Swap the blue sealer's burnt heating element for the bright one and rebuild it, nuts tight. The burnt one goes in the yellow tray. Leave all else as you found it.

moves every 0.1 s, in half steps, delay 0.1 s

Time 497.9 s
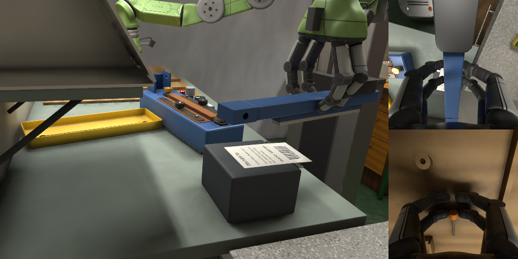C520 R442568581508600502532500405006t519488631i518510630m482516631r482484631e513502568 L550531382500600500553500415029t518522646i518477646m482477646r482522646e589491445

Rt500503500i500495500
Rt500503500
Rt500503500
Rt500504500
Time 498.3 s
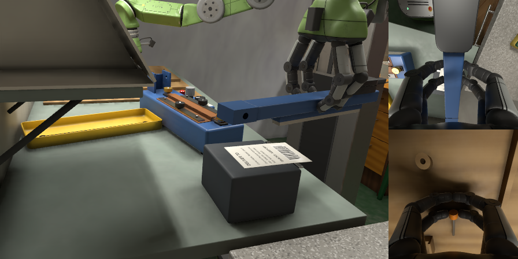C520 R442568581508600502532500405000t519493631i518506631m482516631r482484631e513502568 L550531382500600500553500415029t518522646i518477646m482477646r482522646e589491445

Rt500500498i500496498m500496498r500504498
Rt500500498i500496497
Rt500501498i500495497m500495498r500505498
R502486500499500504500
R500474500497500509500
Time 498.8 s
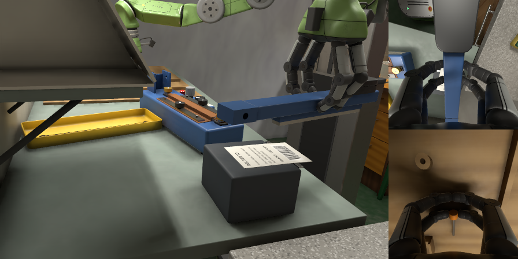C520 R442569581508600502532500405000t519492630i518505630m482515630r482485631e513502568 L550531382500600500553500415029t518522646i518477646m482477646r482522646e589491445

R500466500498500511500
R500468500496500511500
R500478500
R500492502498500502500
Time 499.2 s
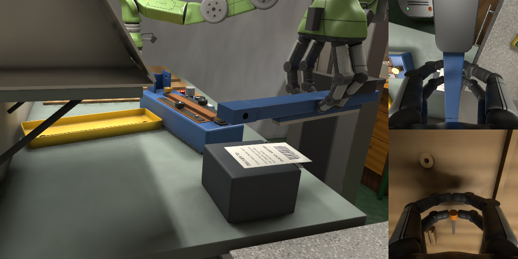C520 R441563581501600501532500405000t519492631i518505630m482515630r482485631e516502568 L550531382500600500553500415029t518522646i518477646m482477646r482522646e589491445

R500496502
hold
hold
Rt500501499
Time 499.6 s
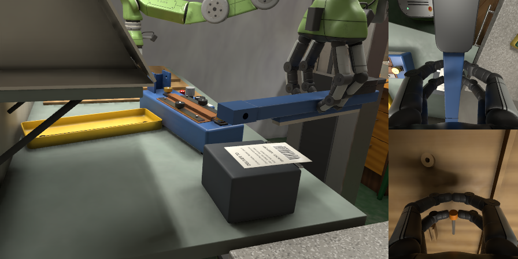C520 R441562581500600500532500405000t519492631i518505630m482515630r482485631e517502568 L550531382500600500553500415029t518522646i518477646m482477646r482522646e589491445

R504498499 L501496504500504500500
R511494482500496502500i500497499 L489496518500516500500
R518488461498492502500 L476496536500534500500
R532484434498488502500 L455494560500558500500
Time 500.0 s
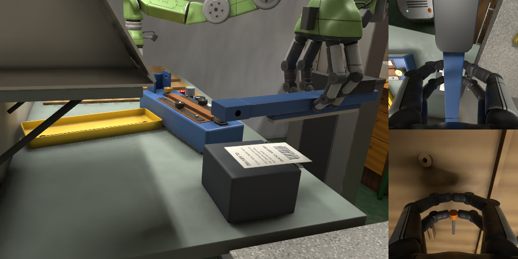C520 R442561578499600500534500406000t519492630i518504630m482515630r482485631e518502567 L548531384500600500546500411029t518522646i518477646m482477646r482522646e589491446

R540478412499486504500i500498498 L440494577500576500500
R546474397497482505500 L430492591500590500500
R549472389497480505500 L425492597500596500500e484496537
R550472384496480503500 L423494600502596502500e479502532
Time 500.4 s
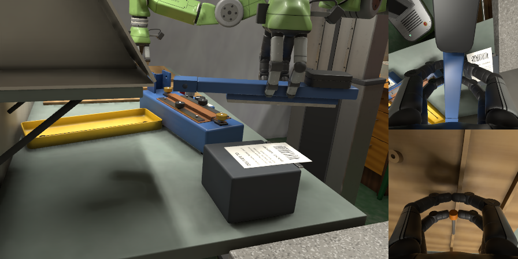C520 R450556560496600499544501410000t519492630i518504630m482515630r482485631e527504562 L535530400501600499491499400029t518522646i518477646m482477646r482522646e587490453

R548476385496482503500 L423496600502592502500e474504529
R542480382496488501500 L421498598500580502500
R539484380 L421502598500566500500
R537484378498498498500 L419508598502548500500
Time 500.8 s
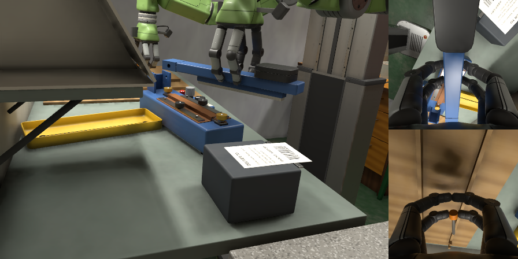C520 R459552535494600497554501416000t519492630i518505630m482515630r482485631e535504556 L519530421500600499435500424029t518522646i518477646m482477646r482522646e582490460

R537486380498498500500 L420512594502534502500
R539488390e499496472 L431512584500524502500e462504518
R542490408e502494475 L444508568500520502500e468500515
R551492441e515498490 L463504549500514502500e475500510
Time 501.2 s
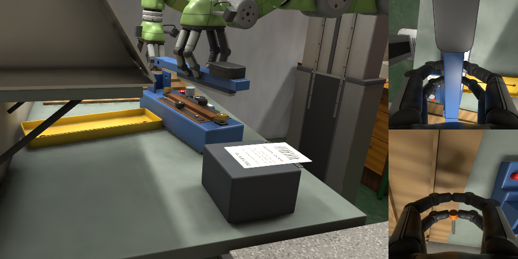C520 R466549512494600497554501416000t519492630i518505630m482515630r482485631e536504551 L503533439501600499418501443029t518522646i518477646m482477646r482522646e574490464

R559496476e530506507 L479502530502506502500e485502505
R563496504e542508522 L492498513503502504500e492502501
R568496519e550506530 L499496504e498500498
R578498518e554504534 Le498500498
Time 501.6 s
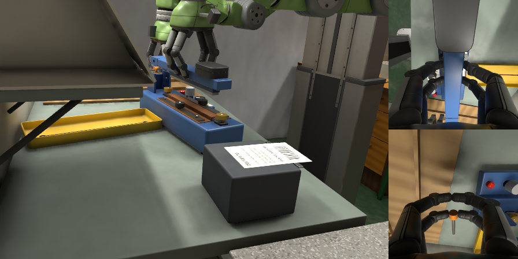C520 R478549508494600496554500416000t519492630i518505630m482515630r482485631e542505551 L498534445500600500415500447029t518522646i518477646m482477646r482522646e570490466

R584500507e552504534
R576502484e536504522
R564500459e513504506
R553500443e496502490
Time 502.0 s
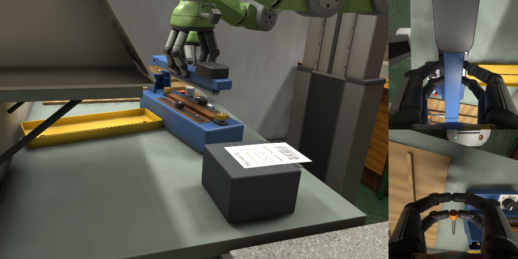C520 R493549507494600496554500416000t519492630i518505630m482515630r482485631e553506558 L498534445500600500415500447029t518522646i518477646m482477646r482522646e570491466

R545500438e489502484 Li499546472m499546472r499454471
R534498450
R523498468
R512498486
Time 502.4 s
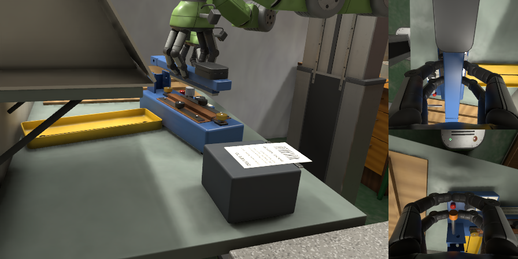C520 R501549495494600497554501416000t519492630i518505630m482515630r482485631e552506556 L498535444500600500415500447029t518522646i518477646m482477646r482522646e570491466

hold
hold
hold
hold
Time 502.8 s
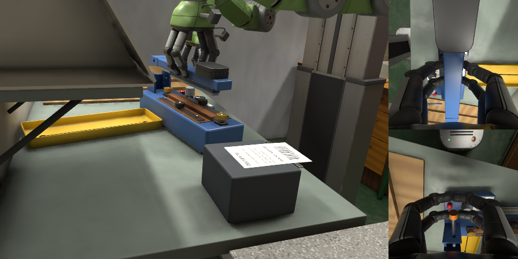C520 R502549494494600496554500416000t519492630i518505630m482515630r482485631e552506555 L498534445500600500415500447029t518522646i518477646m482477646r482522646e570491466

hold
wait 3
L504510501
L506524499498498500500
L506530499
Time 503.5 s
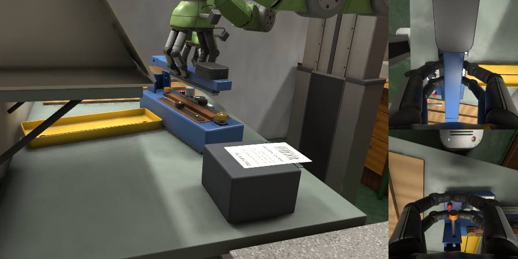C520 R502549494495600496554500416000t519492630i518505630m482515630r482485631e552506555 L498535444500600500415500447029t518522646i518477646m482477646r482522646e570491466

L502524500
L502522502
L502522500500500500500
L502520502
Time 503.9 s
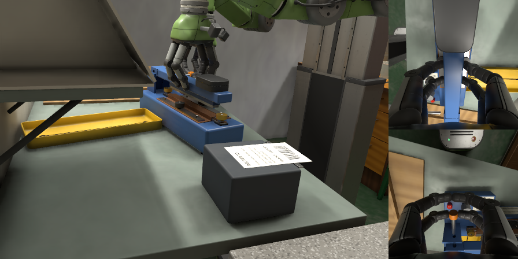C520 R502549494495600496554500416000t519492630i518505630m482515630r482485631e552506555 L499542444500600500416500446029t518522646i518477646m482477646r482522646e571496466

L502516502
L502508502
hold
hold
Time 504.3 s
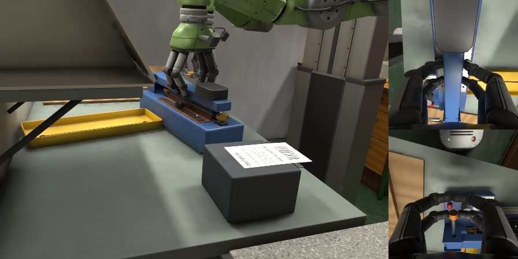C520 R502549494495600496554500416000t519492630i518505630m482515630r482485631e552506555 L499545444500600500416500446029t518522646i518477646m482477646r482522646e571497466

hold
hold
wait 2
R499500496
R497500492
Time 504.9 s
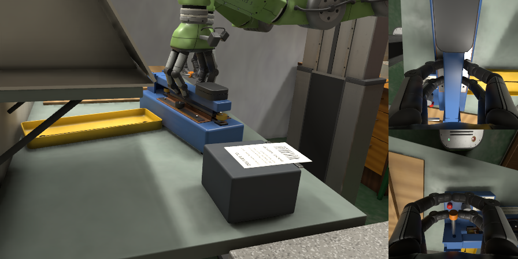C520 R502549494495600496554500416000t519492630i518505630m482515630r482485631e551506555 L499545444500600500416500446029t518522646i518477646m482477646r482522646e571497466

R495500493t500501499
R493498493
R491498493 Lt501467483i499546472m499546472r499454471
R491498495 Li499546472m499546472r499454471
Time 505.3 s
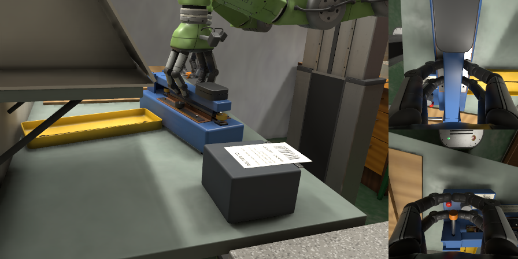C520 R500549492495600496554500416000t519491630i518505630m482515630r482485631e550506554 L499545444500600500416500446029t518522646i518477646m482477646r482522646e571497466

R493498495 Li499546472m499546472r499454471
R493498495 Li499546472m499546472r499454471
hold
hold
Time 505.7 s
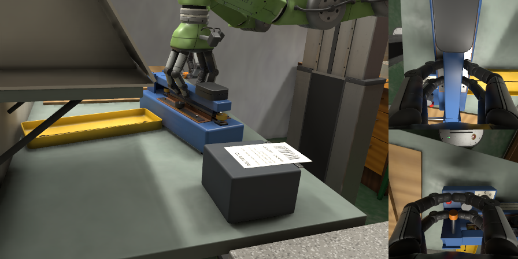C520 R498549491495600496554500416000t519491630i518504630m482515630r482485631e549506552 L499545444500600500415500447029t519522646i518477646m482477646r482522646e571497466

hold
R491498493
R479498485
R473498482
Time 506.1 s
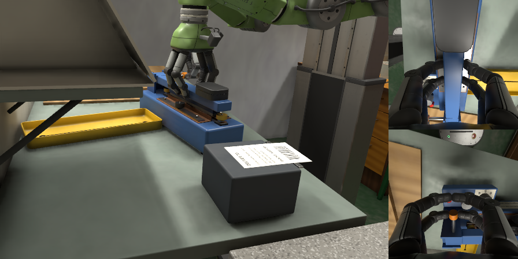C520 R497549490494600496554500416000t519491630i518504630m482515630r482485631e548506551 L499545444500600500415500447029t519522646i518477646m482478646r482522646e571497466

R473500482
R477498485
R484498488
R487498492
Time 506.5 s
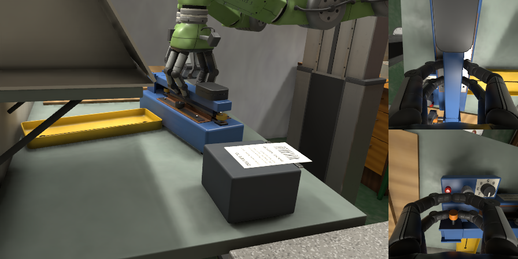C520 R491549487495600497554500416000t519491630i518504630m482515630r482485631e544506546 L499545444500600500416500446029t519522646i518477646m482477646r482522646e571497466

R487498492
R487498492
R489498494
R495498497
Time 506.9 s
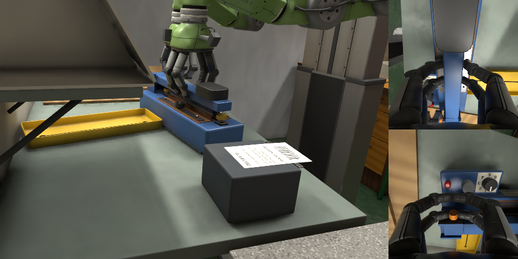C520 R488549485495600496554500416000t519491630i518504630m482515630r482485631e541505544 L499545444500600500416500446029t519522646i518477646m482477646r482522646e572497466

hold
hold
L502496502
hold
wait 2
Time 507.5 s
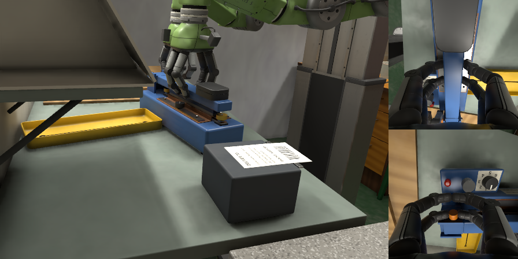C520 R488549485494600496554500416000t519491630i518504630m482515630r482485631e541505543 L499545444500600500416500446029t519522646i518477646m482477646r482522646e572497466

Rt500501499i500499499m500497499 L502498500t500479492i500531487m500530487r500469487
Rt500495500i500506500m500500499r500500499 Lt500496499i500506499m500506499r500494499
Rt500488502i500514501m500505500r500495500 Lt500501500i500499500m500499500r500501500
Rt500486501i500518501m500507500r500493500 Lt500501500i500499500m500499500r500501500
Rm500507500 Lt500502500i500499500m500499500r500501500
Rt500496499i500507500m500504500r500495500 Lt500502500i500499500m500499500r500501500
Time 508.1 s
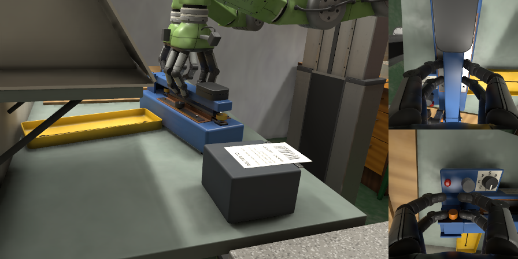C520 R488549485494600496554500416023t519479631i518518631m482520630r482480630e541505543 L499545444500600500416500446034t519525646i518475646m482475646r482525647e572497466

Rm500501500r500496500 Lt500508500i500493500m500493500r500508500
Lt500508500i500490500m500490500r500511500
Rt500501500 L500500502i500493500m500493500r500508500
Lt499503500r500503500
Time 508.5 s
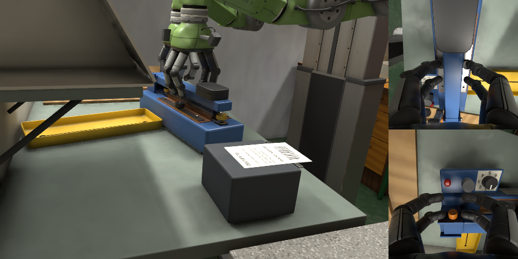C520 R488549485494600496554500416029t519477630i518522631m482522630r482477630e541505543 L499545444500600500416500446049t519532646i518468646m482468646r482533647e572497466

R507498505 L502494502
R520496513 L502478502
R531484519r500501500 L502460500
R534458521 L502438502
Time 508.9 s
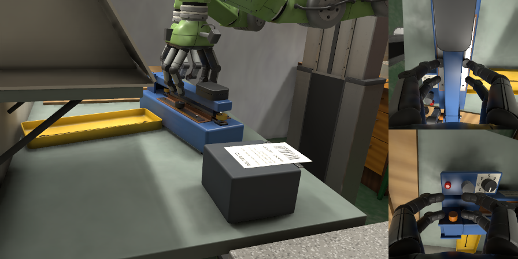C520 R490548486494600496554500416028t519478630i518522631m482522630r482476630e542505545 L499543444500600500416500446052t518534646i518466646m482466646r482534647e571496466

R529436518r500502500 L502428502
R522422513 L502428502
R516424510 L502442500
R509442505 L500458500
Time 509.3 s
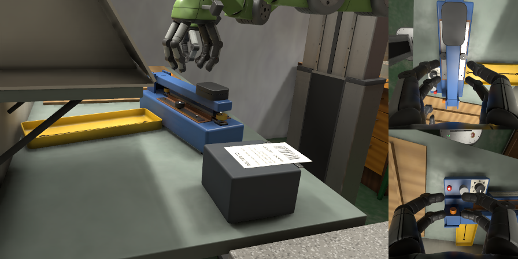C520 R495535489494600496554500416028t519478630i518522631m482522630r482478630e545500548 L499529444500600500416499446052t518534646i518466646m482466646r482534647e570489466

R507468503 L500476500
R504486501 L502488502
L502496502
R502498502
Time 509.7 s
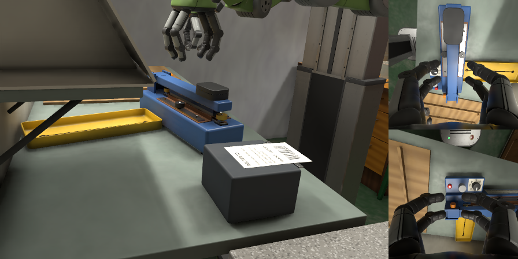C520 R496529490494600496554500416028t519478630i518522631m482522630r482478630e545495548 L499525444500600500416500446052t518534646i518466646m482466646r482534647e569485466

hold
hold
hold
hold
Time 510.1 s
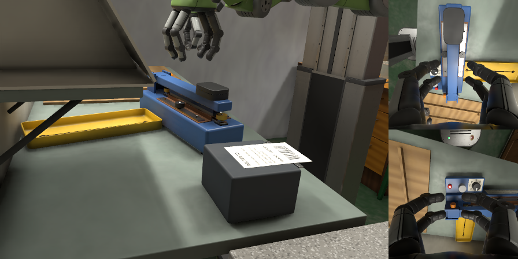C520 R496529490494600496554500416028t519478630i518522631m482522630r482478630e545495548 L499525444500600500416500446052t518534646i518466646m482466646r482534647e569485466

hold
hold
hold
hold
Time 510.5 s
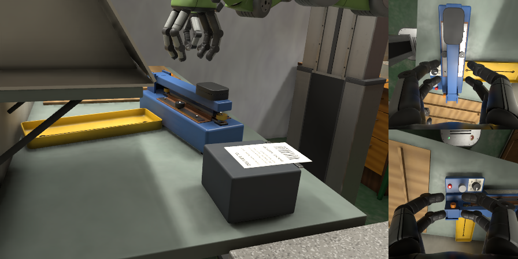C520 R496529490495600496554500416028t519478630i518522631m482522630r482478630e545495548 L499525444500600500416500446052t518534646i518466646m482466646r482534647e569485466

done
